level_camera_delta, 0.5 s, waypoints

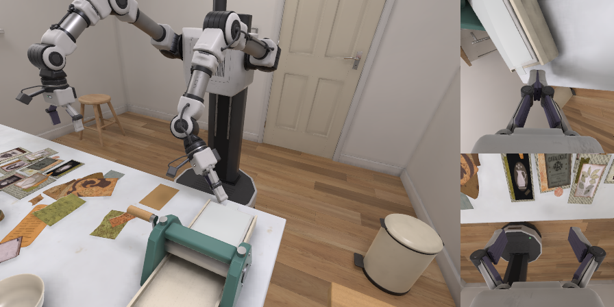R -517 342 714, 0 100 0, -93 0 38, 96. L 7 417 498, 53 68 -50, -30 70 64, 0. Camera 457, 4 49 87, 100 -7 0

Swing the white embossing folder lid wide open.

R499499500500500500500 L520490485500500500500
